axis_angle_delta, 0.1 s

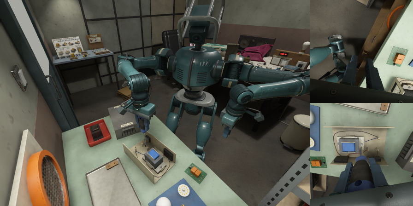R 548 -81 232, 0 1 -100, -9 -100 -1, 31. L 369 253 172, 0 0 -100, 95 -32 0, 18. Base. Camera 925 191 662, -73 -40 -56, -47 88 -3

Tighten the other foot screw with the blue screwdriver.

right position: 0.0 -0.2 -3.1; rotation: -0.05 0.00 1.00 1.6; gripper: 0.0
left position: 0.0 0.0 0.0
base: 0.0 0.0 0.0
